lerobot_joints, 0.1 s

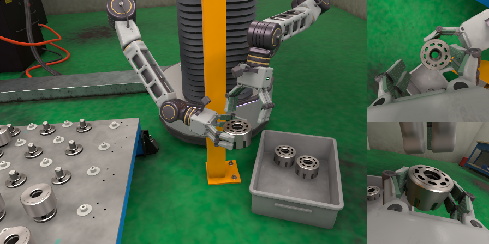R joints 49 21 -102 51 -135 -39 19, 650 5 349, 53 84 -13, 85 -53 0, 87. L joints 40 16 -50 76 39 -74 -2, 655 31 421, 25 -23 -94, -68 -73 -1, 98. Torso joints 18. Camera 1443 -143 901, -85 -2 -53, 2 100 -7
{"right_j1.pos": 49.0, "right_j2.pos": 20.9, "right_j3.pos": -101.8, "right_j4.pos": 50.6, "right_j5.pos": -135.4, "right_j6.pos": -38.8, "right_j7.pos": 19.4, "right_grip.pos": 78, "left_j1.pos": 40.0, "left_j2.pos": 16.0, "left_j3.pos": -50.4, "left_j4.pos": 76.1, "left_j5.pos": 39.3, "left_j6.pos": -73.7, "left_j7.pos": -2.3, "left_grip.pos": 88, "t1.pos": 18.0}

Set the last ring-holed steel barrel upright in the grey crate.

{"right_j1.pos": 49.9, "right_j2.pos": 17.8, "right_j3.pos": -103.1, "right_j4.pos": 48.0, "right_j5.pos": -136.2, "right_j6.pos": -39.7, "right_j7.pos": 21.2, "right_grip.pos": 69, "left_j1.pos": 40.0, "left_j2.pos": 16.0, "left_j3.pos": -50.3, "left_j4.pos": 76.2, "left_j5.pos": 39.3, "left_j6.pos": -73.7, "left_j7.pos": -2.2, "left_grip.pos": 88, "t1.pos": 18.3}
